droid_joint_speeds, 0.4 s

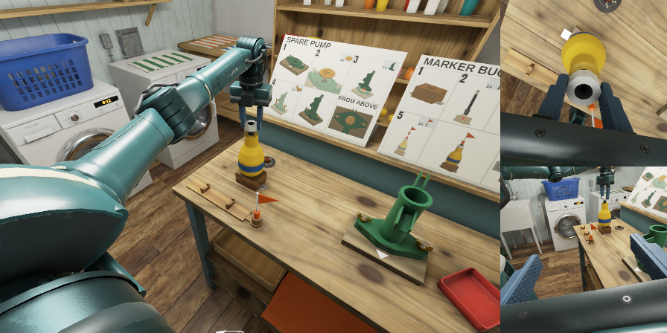R joints -19 30 42 124 -52 91 -68, 287 -269 315, 26 96 -7, 96 -24 16, 110. L joints 80 34 -54 38 -120 101 18, 610 417 242, 1 0 -100, 33 -94 0, 39. Torso joints 483. Base. Head 36 40. Camera 98 50 600, 62 45 -64, 59 -81 0

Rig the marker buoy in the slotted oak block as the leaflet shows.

[0.00, 0.00, 0.00, 0.00, 0.00, 0.00, 0.00, 0.00, -0.02, -0.03, 0.09, -0.04, -0.08, 0.01, 1.65, 0.74, 0.000, 0.000, 0.000, 0.000, 0.00, 0.00]
